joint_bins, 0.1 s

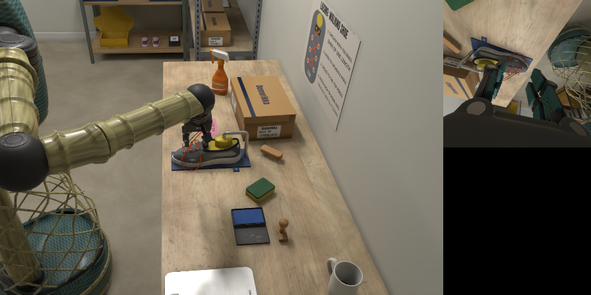R joints 81 112 93 119 -69 -68 -55, 446 -615 245, 23 36 -90, -84 54 0, 50. Torso joints 777. Base. Camera -181 -1414 1032, 53 57 -63, 75 -66 4

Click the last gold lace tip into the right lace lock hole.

128 128 127 127 129 128 127 113 128 128 128 128
